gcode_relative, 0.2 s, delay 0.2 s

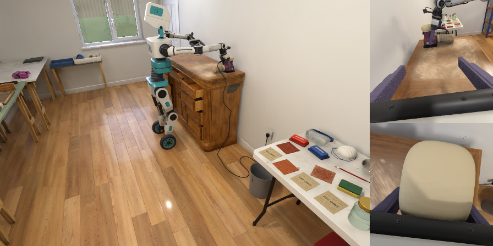R 682 -345 977, 36 1 -93, 2 -100 0, 98. L 594 153 1124, 16 -94 -31, -99 -17 -1, 128. Base. Camera -570 -2288 1669, 30 80 -52, 93 -37 -4

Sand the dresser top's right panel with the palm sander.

T1 G91 G1 X-18.4 Y2.0 Z-0.9 A0.0 B0.0 C0.0 S87.8
